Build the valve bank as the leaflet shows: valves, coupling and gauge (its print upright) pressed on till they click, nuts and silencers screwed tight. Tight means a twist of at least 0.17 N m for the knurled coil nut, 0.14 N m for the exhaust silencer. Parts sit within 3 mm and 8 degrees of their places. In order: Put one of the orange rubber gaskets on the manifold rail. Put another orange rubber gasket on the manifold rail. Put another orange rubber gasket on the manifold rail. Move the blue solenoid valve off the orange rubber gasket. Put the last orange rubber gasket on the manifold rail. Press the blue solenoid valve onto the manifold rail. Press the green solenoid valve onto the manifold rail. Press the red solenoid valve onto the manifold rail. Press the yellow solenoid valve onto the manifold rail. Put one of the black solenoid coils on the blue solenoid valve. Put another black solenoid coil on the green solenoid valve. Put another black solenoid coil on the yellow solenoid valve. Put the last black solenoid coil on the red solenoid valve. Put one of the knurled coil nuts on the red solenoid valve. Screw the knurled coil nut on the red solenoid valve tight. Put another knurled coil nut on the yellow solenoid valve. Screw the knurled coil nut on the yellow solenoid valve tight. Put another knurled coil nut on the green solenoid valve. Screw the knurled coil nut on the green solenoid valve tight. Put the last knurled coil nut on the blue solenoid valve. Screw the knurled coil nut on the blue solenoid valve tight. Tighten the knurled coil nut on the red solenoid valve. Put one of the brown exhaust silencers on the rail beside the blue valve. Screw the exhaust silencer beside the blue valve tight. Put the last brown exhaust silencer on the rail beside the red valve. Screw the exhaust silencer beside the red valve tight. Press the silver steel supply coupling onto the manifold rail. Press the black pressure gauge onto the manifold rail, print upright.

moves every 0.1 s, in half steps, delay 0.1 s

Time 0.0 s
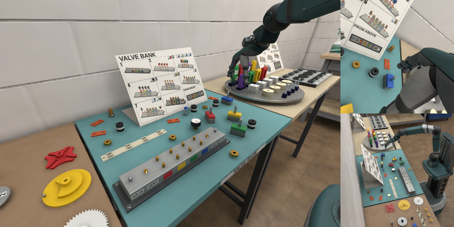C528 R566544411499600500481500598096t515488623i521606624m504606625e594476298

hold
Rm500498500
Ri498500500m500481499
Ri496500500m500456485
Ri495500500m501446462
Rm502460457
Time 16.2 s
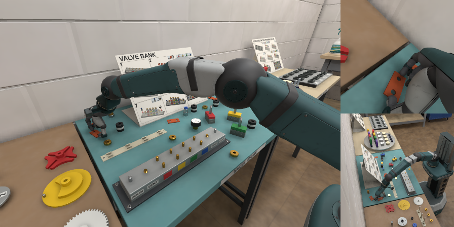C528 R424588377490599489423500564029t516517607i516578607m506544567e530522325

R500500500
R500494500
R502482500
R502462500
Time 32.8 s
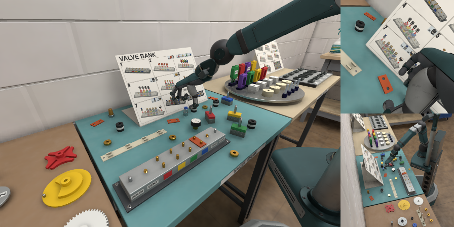C528 R508565391491599490424499564037t515511613i515583614m506544574e608478340

R491502504515478495500i500501502
R489512504519474494500
R489518504521472494500
R491520506519474494500
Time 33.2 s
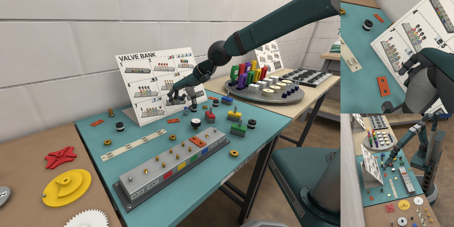C528 R506567392496600501413496550040t515509615i515584616m506544574e606479341

R489520506519474494500
R489522504521474494500
R489520504521472494500
R491522504521472494500
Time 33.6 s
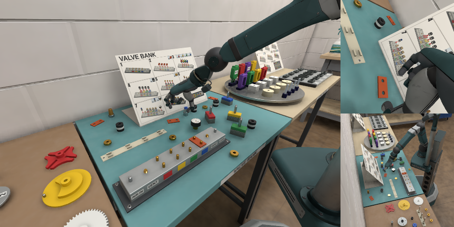C528 R505571394499599514406494535039t515509615i515584616m506544574e603480342

R491522504521474494500
R491522504521474494500
R491522504521474494500
R491524504521474494500
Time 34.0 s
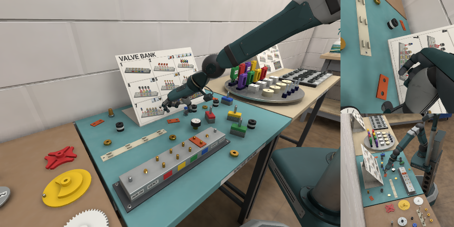C528 R502576396500595530401496513039t515509615i515584616m506544574e599482343

R491524504521476494500
R493524504519478494500
R495520503515482495500
R496514501510488498500
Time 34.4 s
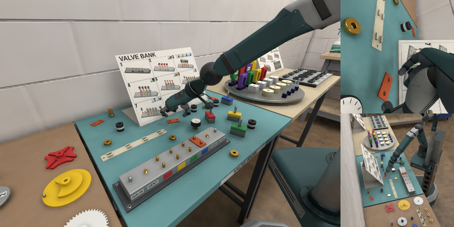C528 R501580397498590543400499497039t515509615i515584616m506544574e596483345

R498510500506494499500
R500508500
R500506500
hold
